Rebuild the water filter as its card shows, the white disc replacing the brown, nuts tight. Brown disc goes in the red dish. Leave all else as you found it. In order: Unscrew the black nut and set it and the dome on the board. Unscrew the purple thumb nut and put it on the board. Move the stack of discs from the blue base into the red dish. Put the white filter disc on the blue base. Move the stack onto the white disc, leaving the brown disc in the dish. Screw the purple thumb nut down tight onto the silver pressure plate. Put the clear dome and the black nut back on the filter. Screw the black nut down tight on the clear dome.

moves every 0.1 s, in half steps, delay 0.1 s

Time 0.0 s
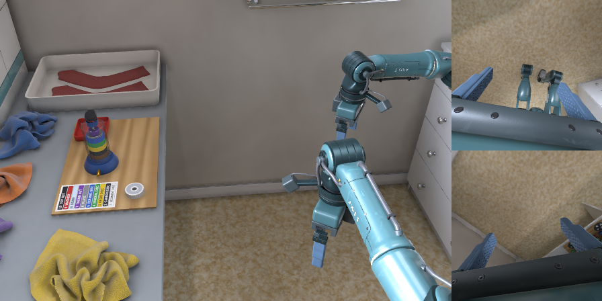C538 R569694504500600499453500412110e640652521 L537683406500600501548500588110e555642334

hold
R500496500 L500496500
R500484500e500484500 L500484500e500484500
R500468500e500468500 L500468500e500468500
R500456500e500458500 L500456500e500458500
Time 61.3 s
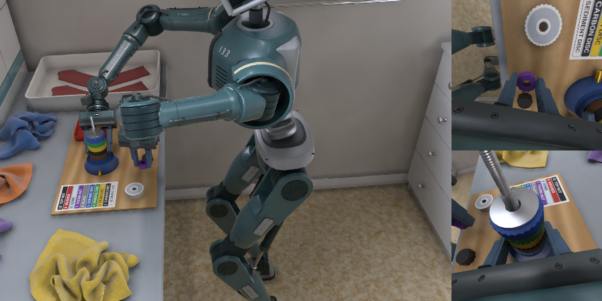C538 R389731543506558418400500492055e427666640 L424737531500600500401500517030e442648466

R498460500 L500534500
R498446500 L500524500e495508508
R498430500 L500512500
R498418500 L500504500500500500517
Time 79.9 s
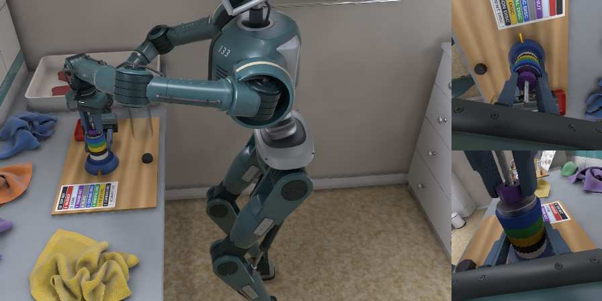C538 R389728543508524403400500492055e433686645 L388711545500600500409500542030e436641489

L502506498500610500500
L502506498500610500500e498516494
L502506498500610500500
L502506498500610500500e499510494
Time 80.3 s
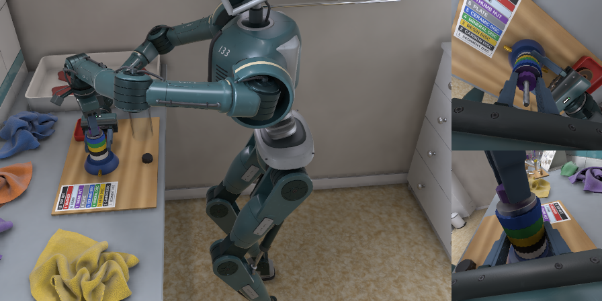C538 R389728543508524403400500492055e433686645 L388711545500600500466500594030e435643488

L502506498500610500500
L502506498500610498500
L502506496500610498500e499514494
L502506496500610498500
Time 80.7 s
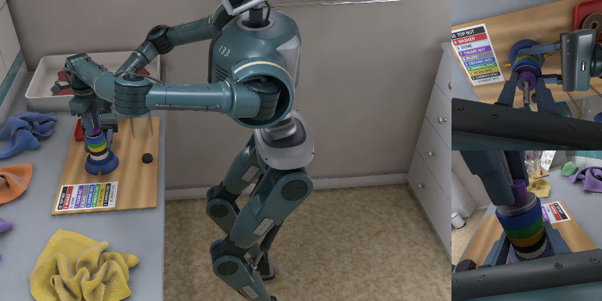C538 R389728543508524403400500492055e433686645 L388711545499600500543500590030e435646487

L502506496500610498500e500510496
L502506496500610498500
L502506496500610498500
L502506496500610498500e500510496
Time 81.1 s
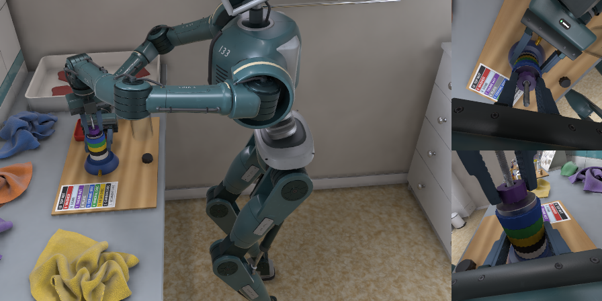C538 R389728543508524403400500492055e433686645 L388711545499600500594501533030e435648486

L501506494500610498500
L499506494500608498500
L500506496498610498500e498508502
L500506496498610498500
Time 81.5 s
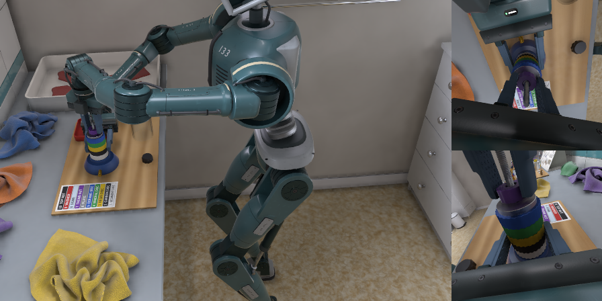C538 R389728543508524403400500492055e433686645 L388711545499600501590501456030e435650486

L500506496498610498500
L500506496498608498500e500506500
L500506496498608498500
L498506496498610500500
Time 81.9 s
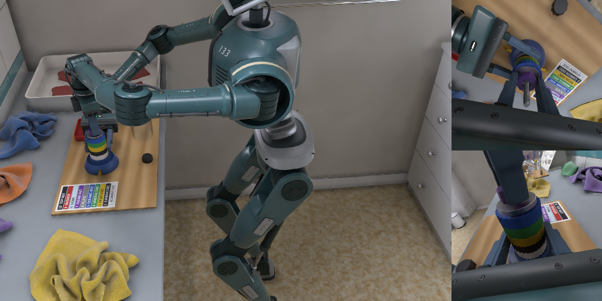C538 R389728543508524403400500492055e433686645 L388711545499600501532501405030e434651485

L498506496498610500500e498506502
L498506496498602500500
L498506496498566500500
L498506498498526500500
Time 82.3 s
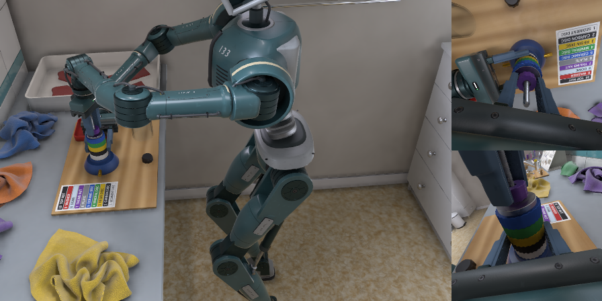C538 R389728543508524403400500492055e433686645 L388711545500600501460500408030e434652485

L498506498498506500500
hold
hold
L498506498498454500511
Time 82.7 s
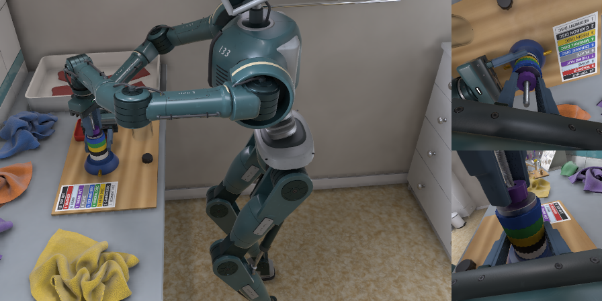C538 R389728543508524403400500492055e433686645 L388711545500600501455500411030e434653485

L498504498498410500500e500496502
L500504498498390500500
L500498500500388500500e500488502
L502498500500388500500
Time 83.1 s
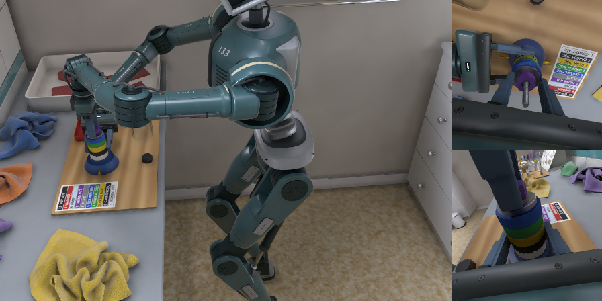C538 R389728543508524403400500492055e433686645 L388712544500600500515500401041e434652485

L500498500500388500500
L500500500498388500500e500492504
L500500500498388500500
L500498502500388500500e500488504
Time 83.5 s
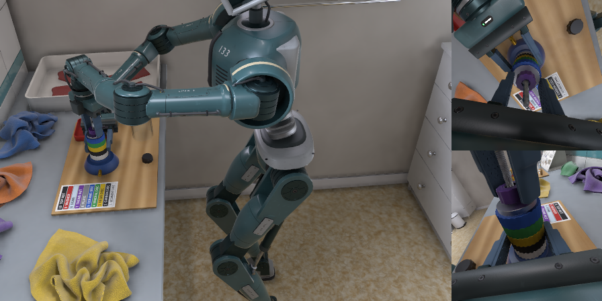C538 R389728543508524403400500492055e433686645 L388712544500600500582500443041e434651486

L500500500500388500500
L500500500500388500500
L500500500500388500500e500492502
L500498500500388500500
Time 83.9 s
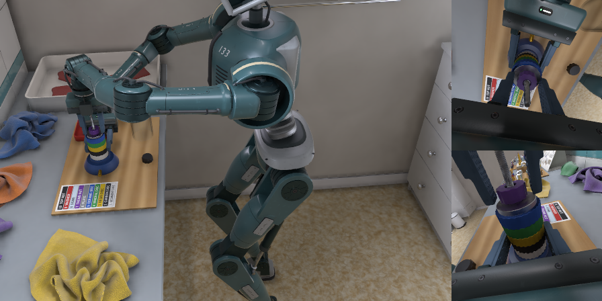C538 R389728543508524403400500492055e433686645 L388712544500600500598500521041e435649486

L500498500498388500500e501486506
L500500500500388500500
L500500500500388500500
L500500500500388500500e502488502
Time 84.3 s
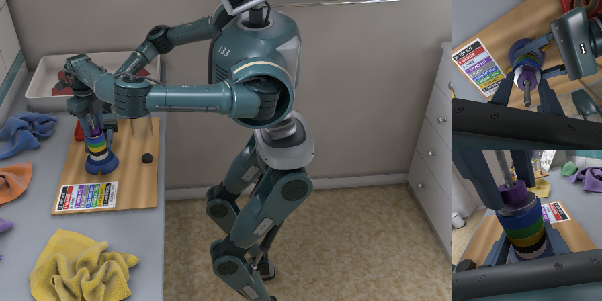C538 R389728543508524403400500492055e433686645 L388712545500600500551500586041e435647487

L500498500498388500500
L500498500498388500500
L500500500500388500500e502486504
L500500500500390502500
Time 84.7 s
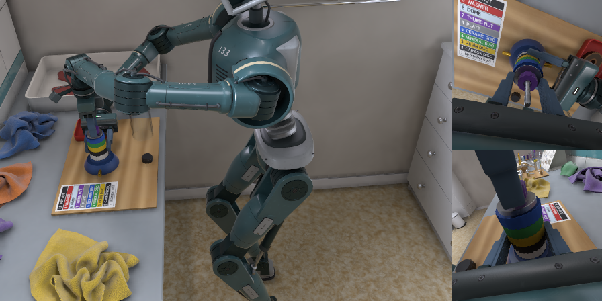C538 R389728543508524403400500492055e433686645 L388712544500600500473500596041e435645487

L500500500500388502500
L500500500500388500500e502486506
L500500500500388500500
L500498500500390500500
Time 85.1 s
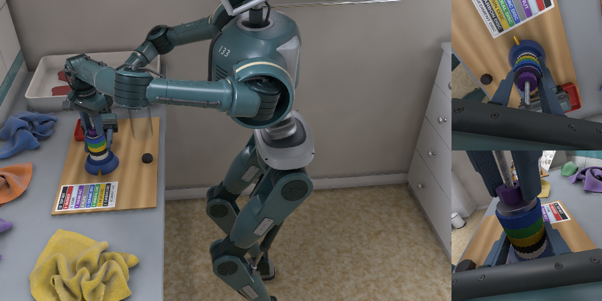C538 R389728543508524403400500492055e433686645 L388711545500600500411500546041e435642488

L500498500500398500460e502486506
L500500500500440500500
L500500500500494500500
L500502500500550500500
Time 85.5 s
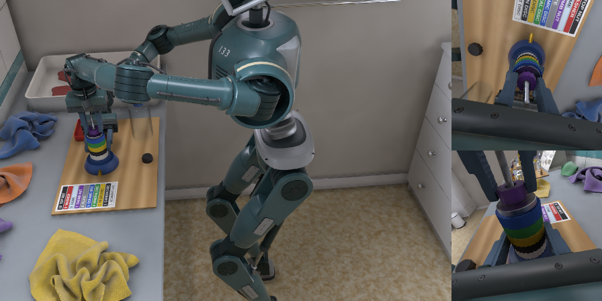C538 R389728543508524403400500492055e433686645 L388711545500600500400500492030e436639489

L500502500500590500500e498510496
L500502500500608500500
L500502500500614500500
L502502500500614498500e498514496
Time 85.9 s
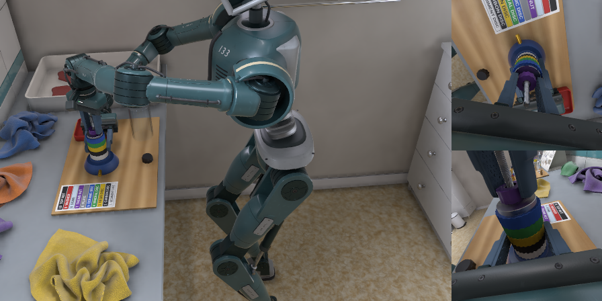C538 R389728543508524403400500492055e433686645 L388711545500600500415500553030e436641489

L502502500500612498500
L502502500500612498500
L502502500500612498500e498512498
L502502500500614498500
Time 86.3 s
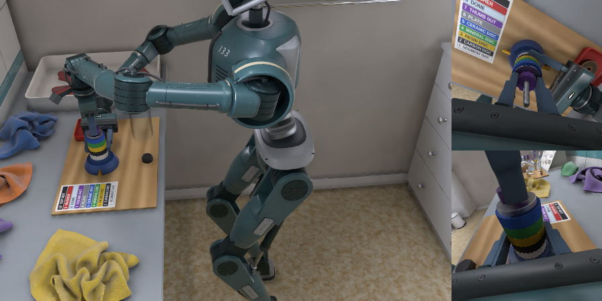C538 R389728543508524403400500492055e433686645 L388711545499600500481500598030e435644487

L502502498500614498500
L504502498500612498500e500508496
L502502498500612498500
L502502498500612498500
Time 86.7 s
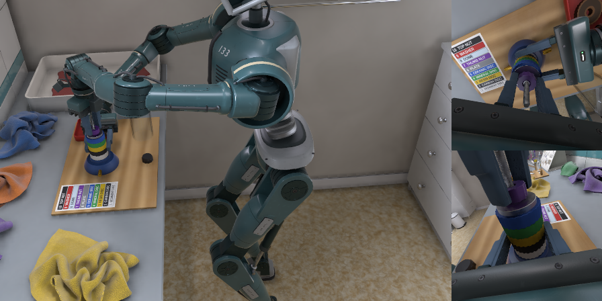C538 R389728543508524403400500492055e433686645 L388711545499600500559500581030e435646487

L502502496500612498500e500510496
L502502496500612498500
L502502496500612498500
L502502496500612498500e500508498
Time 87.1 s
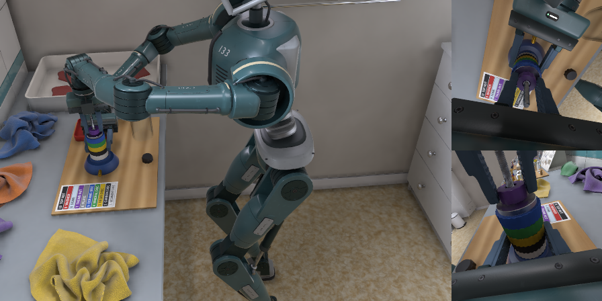C538 R389728543508524403400500492055e433686645 L388711545499600500599501512030e435648486

L500502496500612498500
L500502496500612498500
L500502496500614498500e500506498
L500502496500612500500
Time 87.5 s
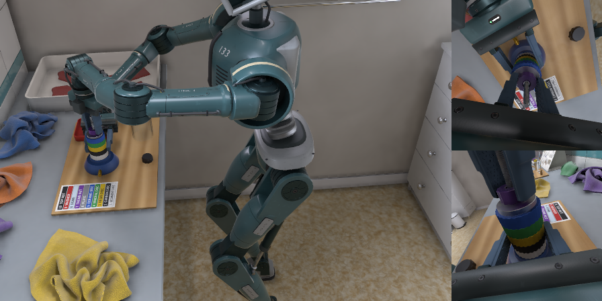C538 R389728543508524403400500492055e433686645 L388711545500600500576501436030e434651486

L498502498500612500500
L498502498498612500500e498502504
L498502498500612500500
L498502498500612500500
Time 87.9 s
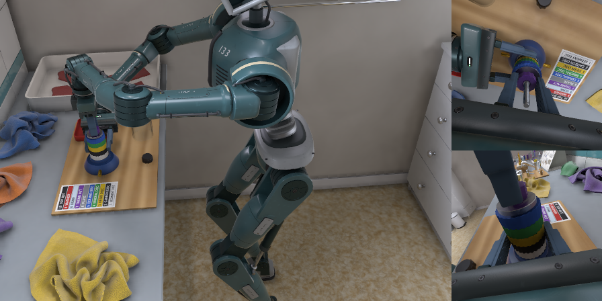C538 R389728543508524403400500492055e433686645 L389711545500600500505500400030e434652485

L498502498500606500500
L498500500500568500500
L498500500500526500500
hold
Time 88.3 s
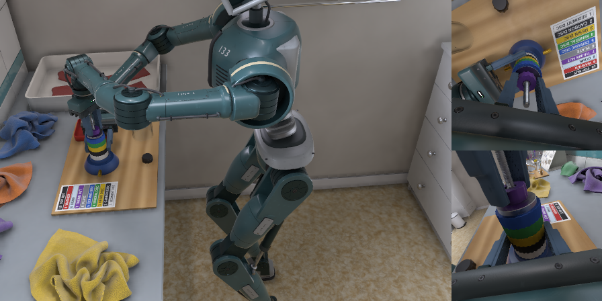C538 R389728543508524403400500492055e433686645 L389712544500600500448500415030e434653485

hold
L498500500500454500511e500492502
L498500500498408500500
L498500502498386500500e502488502
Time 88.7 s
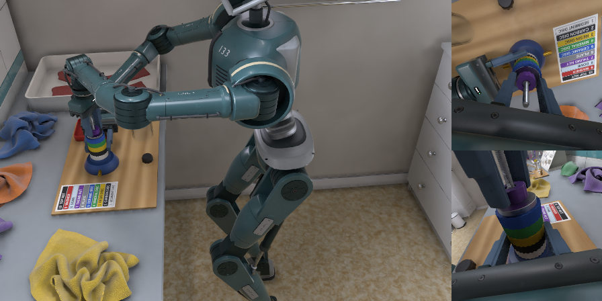C538 R389728543508524403400500492055e433686645 L388712544500600500466500406040e434653485

L500500500500386500500
L500500500500386500500
L500500500498386500500e500492504
L500500500498386500500
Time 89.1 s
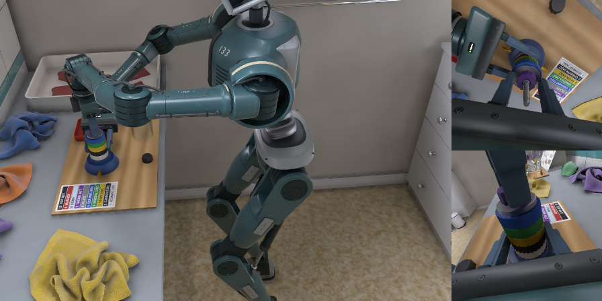C538 R389728543508524403400500492055e433686645 L388712545500600500547500412041e434652485

L500500500500386500500
L500500500500386500500e502490500
L500500500500386500500
L500500500498388500500
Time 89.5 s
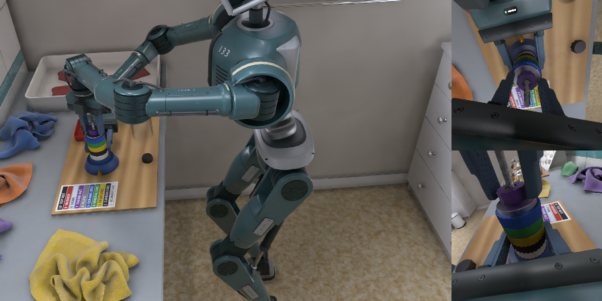C538 R389728543508524403400500492055e433686645 L388712545500600500597500475041e434650486

L500500500500386500500e500492502
L500500500500386500500
L500500500500386500500e502486502
L500502500498386500500
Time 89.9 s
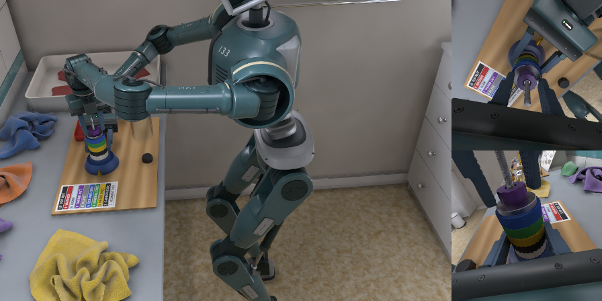C538 R389728543508524403400500492055e433686645 L388712545500600500584500554041e435648486

L500500500498386500500
L500498500500386500500e502486502
L500500498500386500500
L500500500500386500500
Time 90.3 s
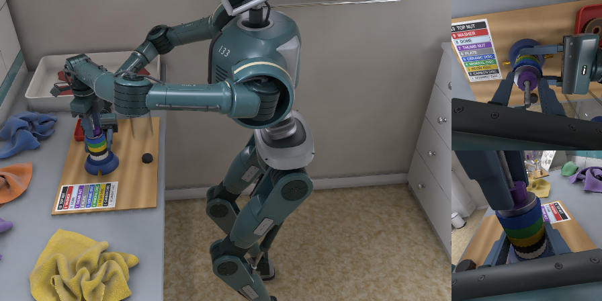C538 R389728543508524403400500492055e433686645 L388711545500600500516500599041e435646487

L500500500500386500500
L500498500500386502500e502484504
L500500500498386500500
L500500500500386500500
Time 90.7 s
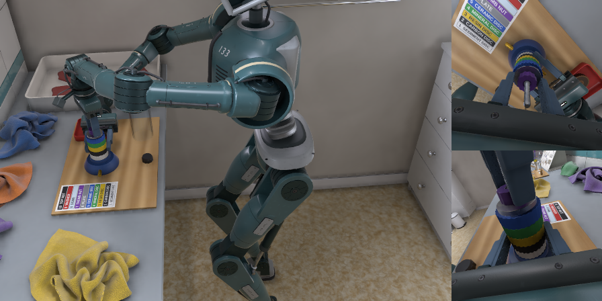C538 R389728543508524403400500492055e433686645 L388712544500600500438500579041e435643487

L500500500500386500500e502484506
L500500500500386500500
L500500500500396500460
L500500500500438500500
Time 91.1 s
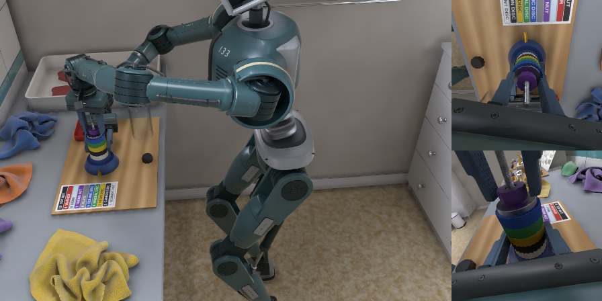C538 R389728543508524403400500492055e433686645 L388712545500600500400500508041e436640489

L500500500500492500500
L500500500500550500500e498504500
L500500500500592500500
L500500500500610500500e498510496
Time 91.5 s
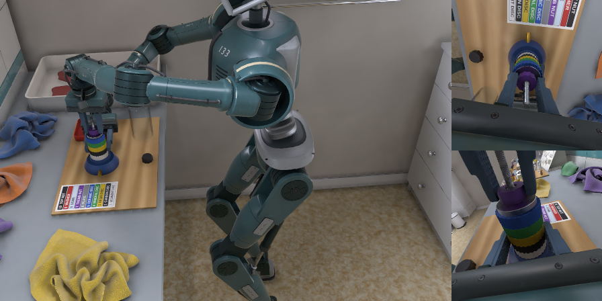C538 R389728543508524403400500492055e433686645 L388712545500600500401500515030e436640489

L500500500500612500500
L500500500500612500500
L500500500500614500500e499512494
L502500500502612500500
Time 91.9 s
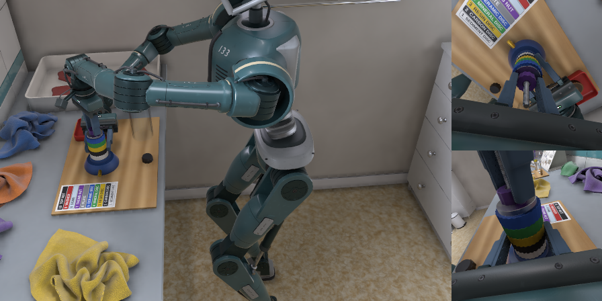C538 R389728543508524403400500492055e433686645 L388712545500600500443500582030e435643488

L502500500502612500500e498510496
L502500500500612498500
L502500500500614498500
L502500498502612498500e499512494
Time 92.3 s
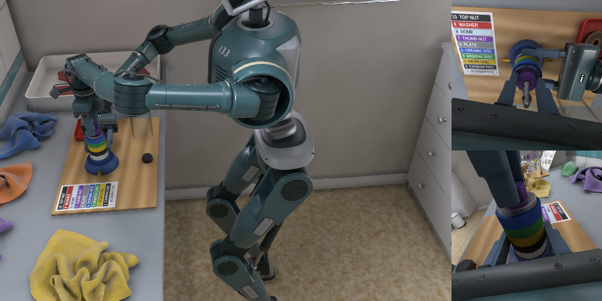C538 R389728543508524403400500492055e433686645 L388712545500600500521501598030e435646487

L502500498500614498500
L502500498500612498500e500506498
L502500498500612498500
L502500498500612498500
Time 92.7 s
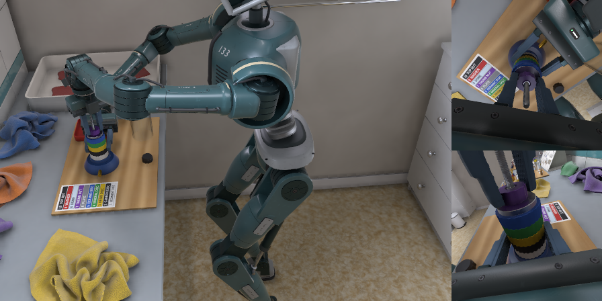C538 R389728543508524403400500492055e433686645 L388712545499600500586501551030e435648486

L502500498500612498500e500506498
L500500498500612498500
L500500498500612498500
L500500496500614498500e498508500
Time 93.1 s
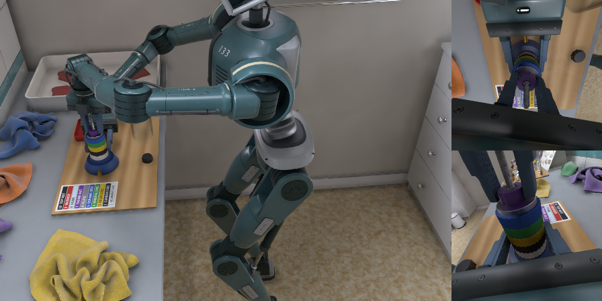C538 R389728543508524403400500492055e433686645 L388712545499600500596501472030e434650486

L500500498500612498500
L500502498500612498500e500504500
L500502498500612498500
L498500498498614500500
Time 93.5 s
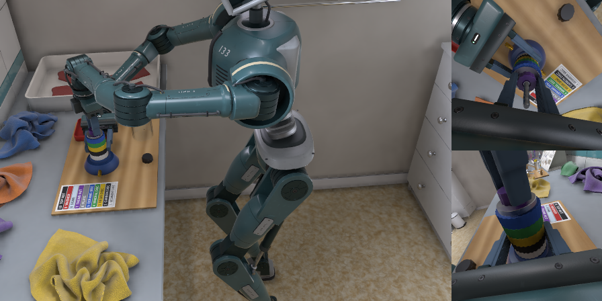C538 R389728543508524403400500492055e433686645 L389712545500600501545501411030e434651485

L498500498498612500500e498502504
L498500500500612500500
L500500500500606500500
L500500500500568500500
